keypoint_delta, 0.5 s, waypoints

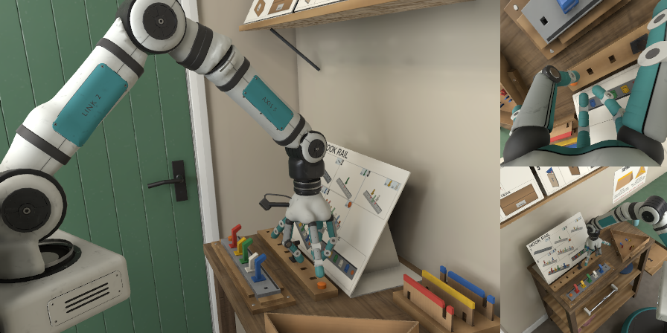R 102 463 992, -1 100 1, 93 0 36, 31, tips 0 -24 147, 113 -37 129, 14 19 147, -14 19 147, -113 -36 129. Base. Camera 548, -2 24 97, 100 7 0

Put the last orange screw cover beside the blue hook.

R520550470497499496504499503t500500501i500500500m500500500r500500500l500500500 B500500500
